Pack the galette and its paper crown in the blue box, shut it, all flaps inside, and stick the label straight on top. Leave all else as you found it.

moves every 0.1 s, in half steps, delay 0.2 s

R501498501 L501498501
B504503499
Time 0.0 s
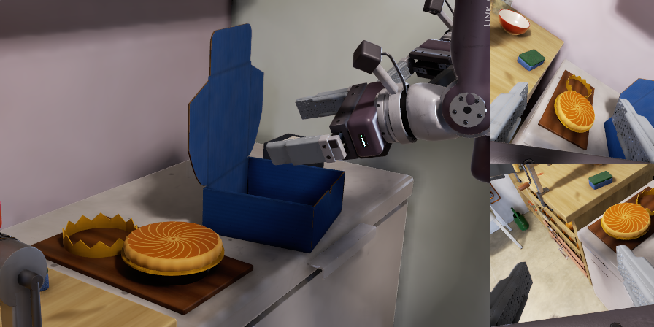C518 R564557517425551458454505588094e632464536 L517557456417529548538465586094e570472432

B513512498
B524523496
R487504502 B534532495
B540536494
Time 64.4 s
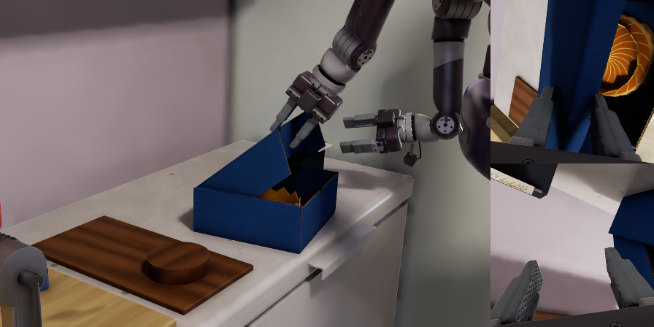C518 R562605632409525533488559420071e615521616 L526596572447582522575557467040e572492522

R515512559543492463500 L522544490506500511500
R515512559540494464500 L519538490503500503500
R516510560540494464500 L516530491497500492500
R516510557541494466500 L512522489490500481508
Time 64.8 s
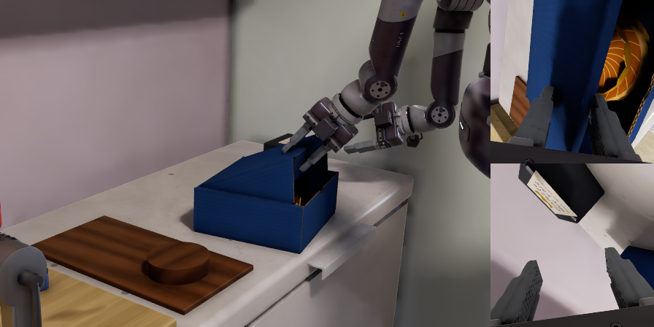C518 R565608645415537537510581443071e616518617 L531606570440575526569566470040e575500526

R514508550538494469500 L512514489486500471500
R511506539530494476500 L515510489485500465516
R507502525519496482500 L518506489487500467500
R505500512512498489500 L519506490490502472516
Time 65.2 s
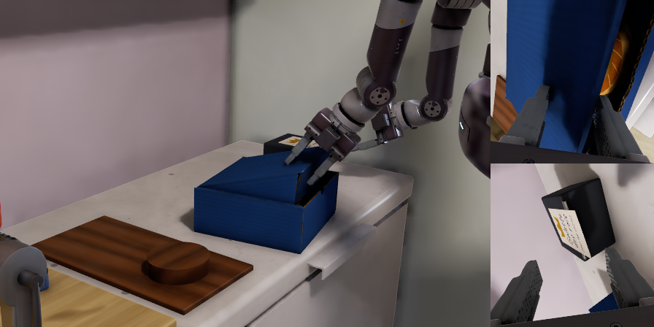C518 R567610657423544545533589468071e615517617 L534610568451585520578552466062e572499526

R504498504 L519510490493502481500
L518512492498500490500
L514520491500500497500
L509524492502500504500
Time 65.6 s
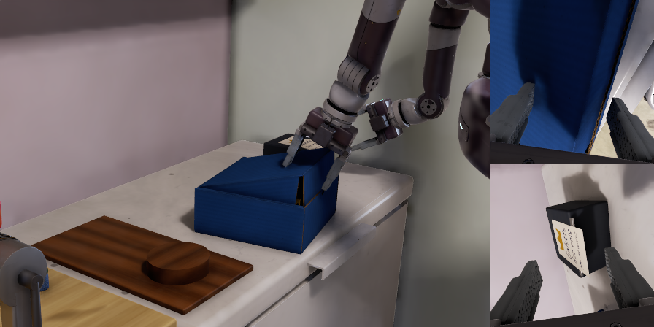C518 R568611660425546547539589476071e615517617 L537612567467593514586536463080e570498526

L505524494503500505500
L504518496503500505500
hold
hold
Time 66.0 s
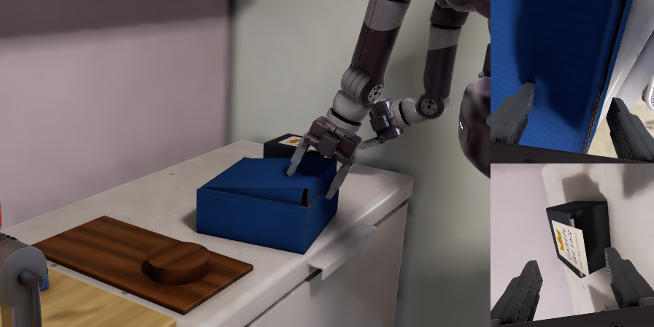C518 R568611660425546547539589475071e615517617 L538617567465592515585538463080e570502527

hold
R497502497501502501474 L504502496
R491506498502502504500 L504506496
R484514497503500505500 L504512496
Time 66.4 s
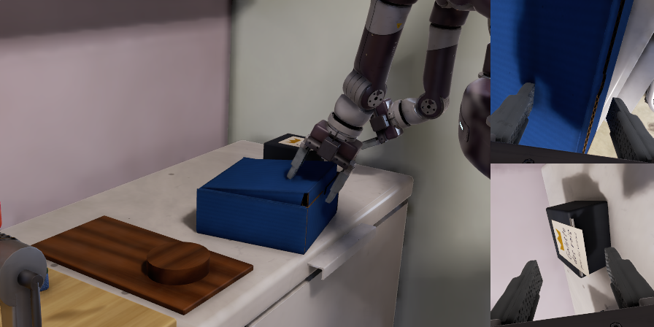C518 R568611660425546548538589476062e615517616 L539618567464592516584539463080e571502528

R477520498505500507500 L501518496
R472526499508502509500 L501522496501500501500
R469526499508502509496 L501522496
R470522500506502508500 L502518494
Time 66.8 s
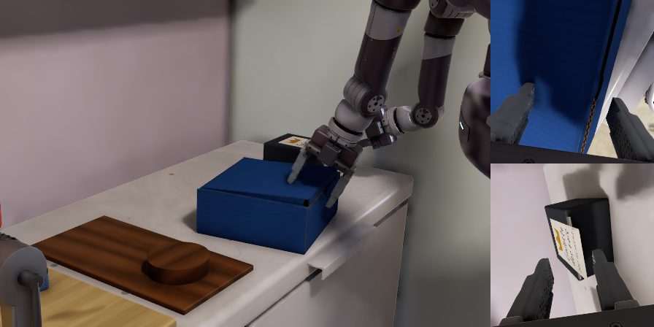C518 R563616660423540550534592478045e611525617 L539621566463592516584540463080e571505528

R470514503505502507500 L501510496
R475506507 L501498496
R479500508501500501500 L501486496500500503500
R482496508 L503472497503506505500
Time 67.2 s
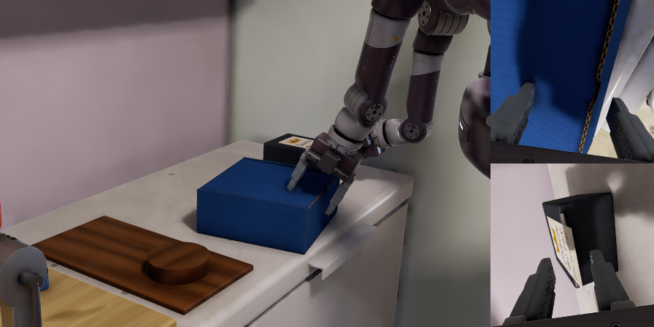C518 R557619662422535551529594481041e607532616 L539624566463592516584540463080e571507529

R485494508 L503462497505510507500
R490494505 L500454500508516512500
R495496503 L499452499508522515500
L500454500509524516500
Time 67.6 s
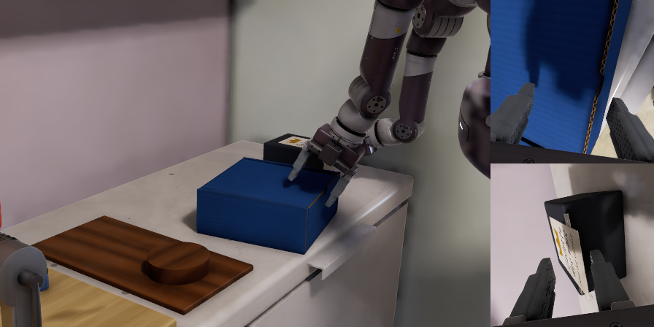C518 R553619664422535551529594481041e605533616 L539617567459589522579546459080e572502526

R501496499500500500460 L499460501509522516500
L501470501508518512500
L501478501505512510500
L500488500503506505500
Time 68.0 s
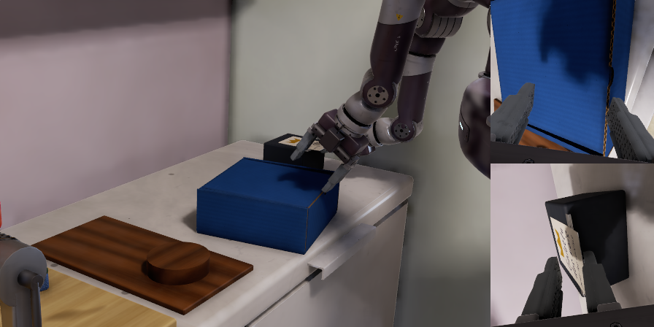C518 R553619664421535551529594481000e605533616 L538609567455582534566557451080e574497521

hold
hold
hold
R501494499 L497498497500504500460
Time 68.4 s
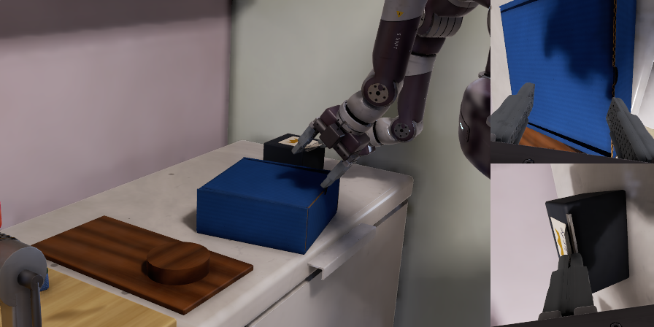C518 R553619664421535551529594481000e605533616 L538607568454581536563559450080e574496521

R503488497 L491498498503510500460
R502478494 L482496500504520501460
R504470490 L473496500506526502460
R506458484 L465494501507532504468
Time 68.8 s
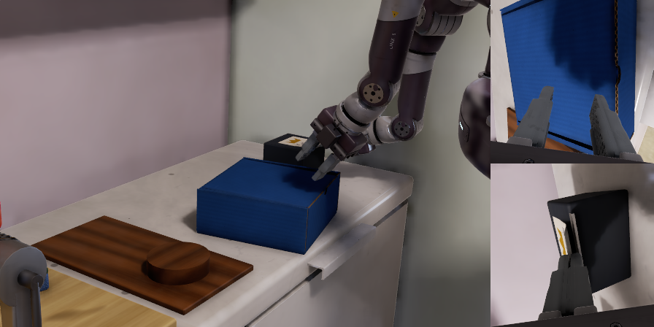C518 R553617664421535551529594481000e605532616 L537607568456580540561559447032e573496520

R509450478 L460496499510538504500
R505444470501498501500 L459496501510542504500
R502442462501496501500 L459494501510542504500
R494446449500496500500 L459494501510542504500
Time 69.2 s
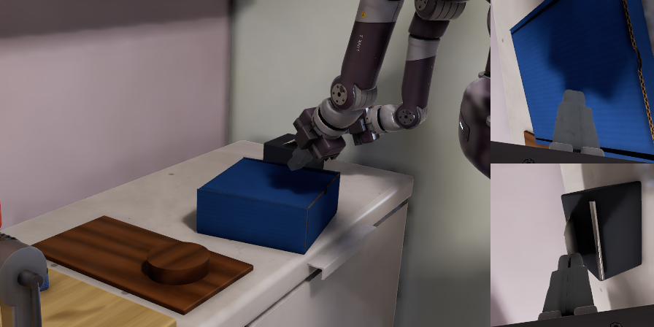C518 R554608660422535551529594481000e605521614 L528607569467576556543565437000e562499512

R487452440499494501500 L463496499510540504500
R477460429 L463496499510542504500
R470468420501494501500 L463496499510542504500
R461478412501492501500 L462496498507542504500
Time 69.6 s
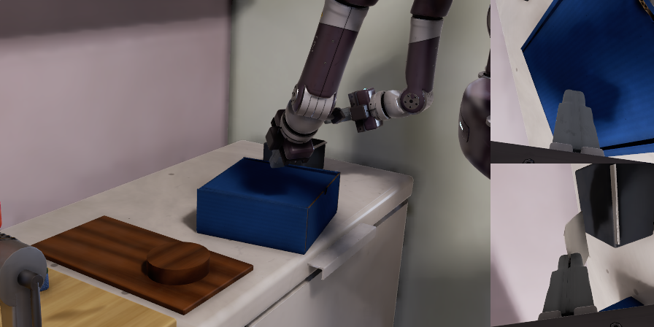C518 R552598648420535549529594482000e603510609 L520606570484571569522570432000e550503507

R455484409501492501500e447488472 L462496498507542504500e471516488
R454488408500492500500 L463496496510542504500
R455492406500492500500 L464496498510540504500
R458494406500492503500 L467498495509536502500
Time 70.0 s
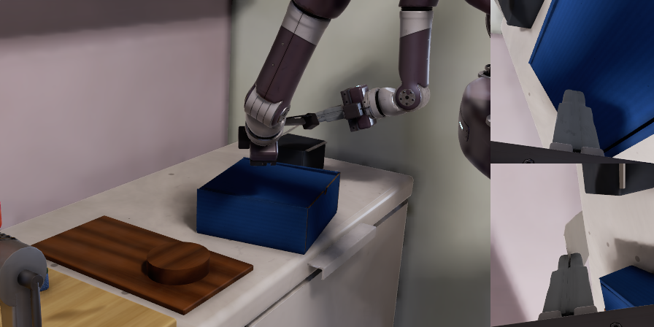C518 R543595630418535546531594483000e592506602 L511605571504566575500575434000e539509503

R462494407500492503500 L473496495507530504500
R465496407500494500500 L483496495506522502500
R468498407500494500500 L490496496503514503500
R472504405500492500500 L496498496501508501500
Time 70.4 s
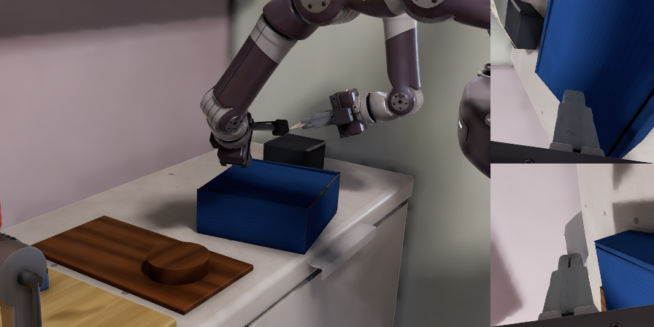C518 R534594611416534542531594485000e580506590 L505605571520562576485578440000e533518500

R473504409501492501500
R478504416501494501500
R481504425500494500500
R484504437
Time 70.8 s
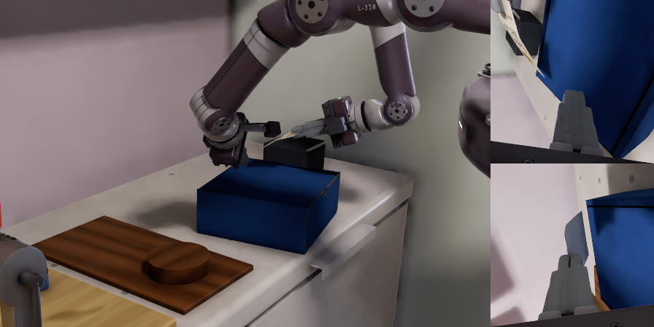C518 R528595592414534538531594487000e570508574 L504605570523562575482579441000e532520499

R487504448500496500500
R492502464
R496500478
R498498487
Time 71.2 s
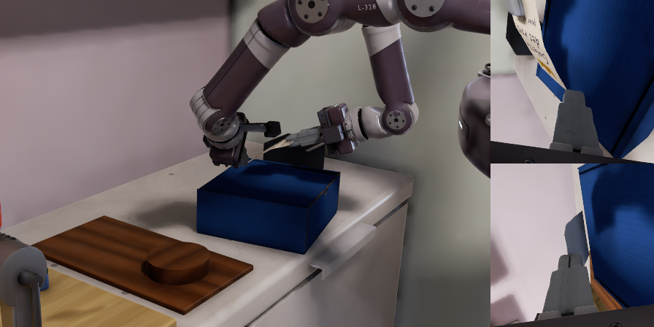C518 R525596581413534536532594487000e566509563 L504605570523562575482579441000e532520499

hold
R501498499
hold
hold
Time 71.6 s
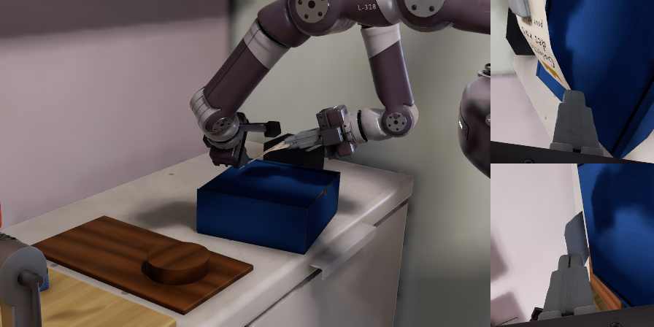C518 R525596580413534535532594487000e566509562 L504605570523562575482579441000e532520499

hold
R503498500
hold
R503500500
hold
R501498499
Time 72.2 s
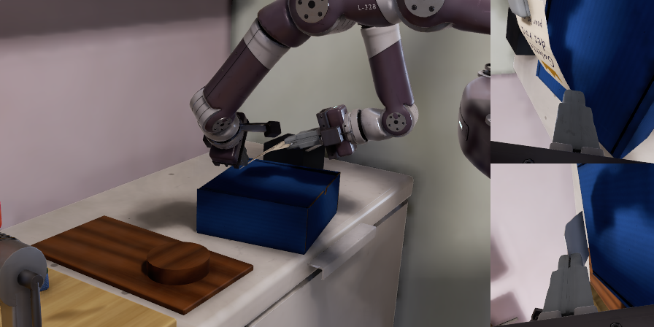C518 R525596580413534535532594487000e566509562 L504605570523562575482579441000e532520499

hold
R501498499 L504498501
R503502497 L504498504
R504508498 L506500511
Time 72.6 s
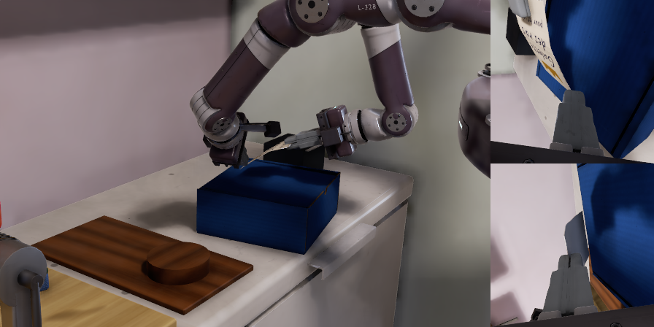C518 R525596580413534535532594487000e566509562 L504605570523562575482579441000e532520499

R504514498 L509500516
R505518497 L514502523
R507522495 L516502527
R508524494500498500500 L516504530
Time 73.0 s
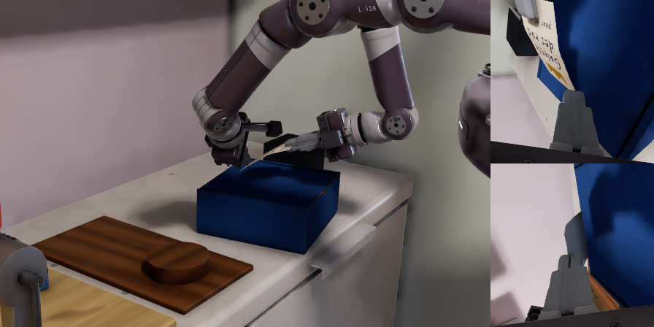C518 R525599580413534535532594487000e565512562 L505606573523562575482579441000e533521502

R511528494 L516508530
R514530494 L516510527
R514528494 L514512526
R511526494 L511516523
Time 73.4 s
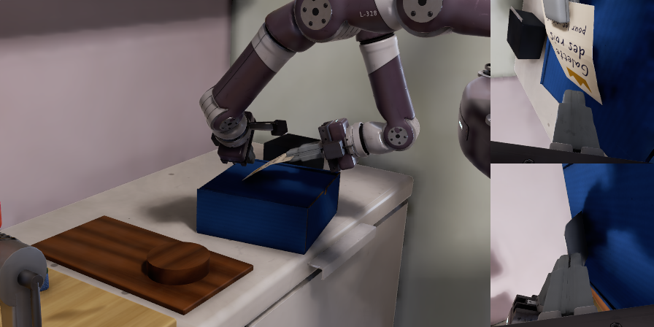C518 R527605579413534535532594487000e565519562 L509607580523562575482578441000e535525505

R511524494 L511520521
R507518495 L508520515
R505512497 L508518509
R503506497 L504514504
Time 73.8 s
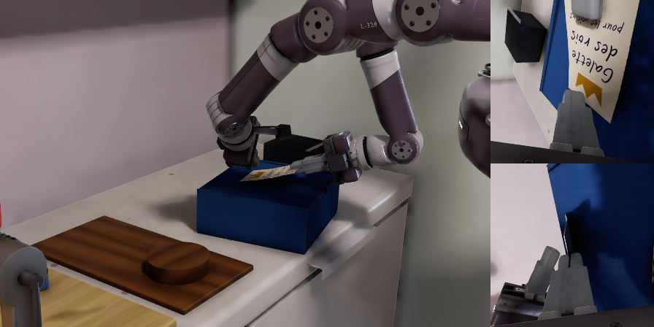C518 R529610579413534535532594487000e564524562 L510611585523562575482578441000e537529507

L503510503
L503504500
hold
hold
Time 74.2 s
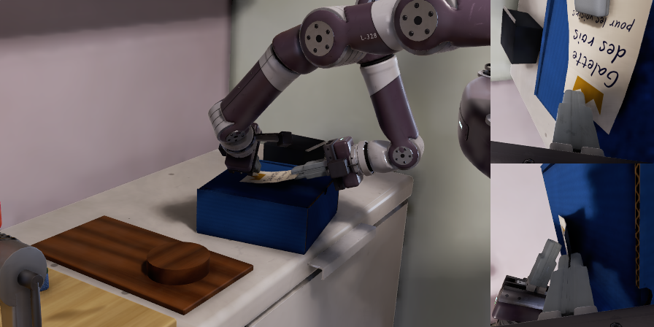C518 R529612578413534535532594487000e564526562 L511615587523562575482578441000e538534508

hold
L501500499
hold
L503500497
L503500497
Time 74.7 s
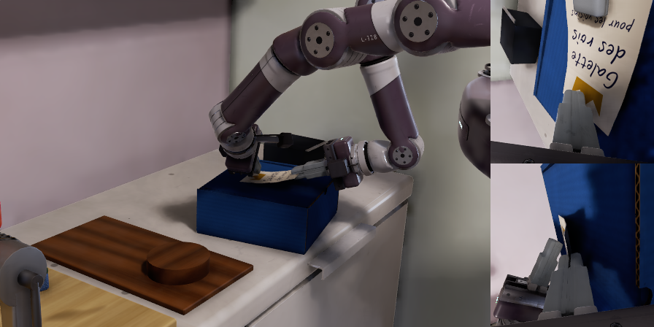C518 R529612578413534535532594487000e564526562 L511615587523562575482578441000e538534508

hold
L501500499
L501500499
hold
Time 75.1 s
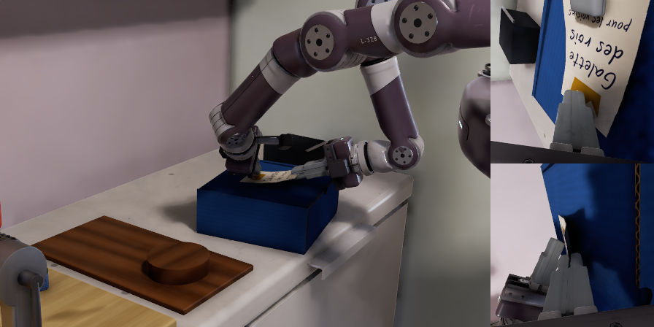C518 R529612578413534535532594487000e564526562 L511616587523562575482578441000e538535508

L503500497
hold
L503502497
hold
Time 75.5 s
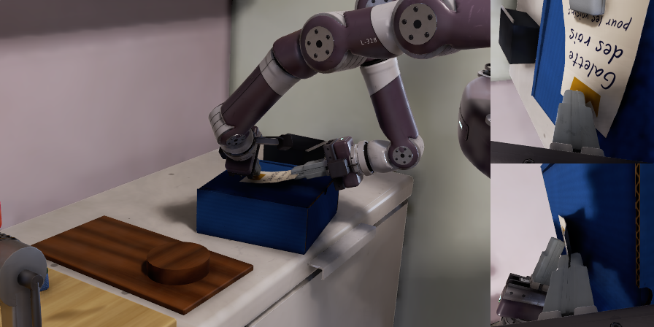C518 R529612578413534535532594487000e564526562 L511616587523562575482578441000e538535508

hold
hold
L503500497
L503502497
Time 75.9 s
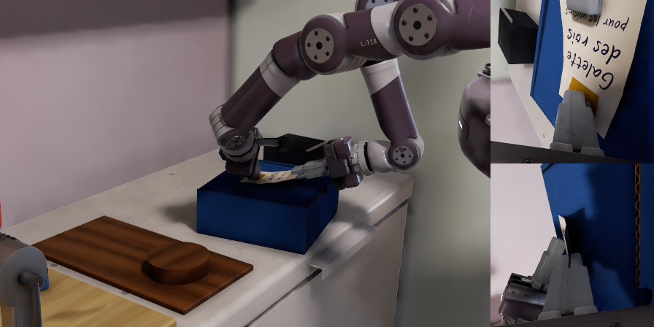C518 R529612578413534535532594487000e564526562 L511616587523562575482578441000e538536508

hold
L501500499
L501502499
hold
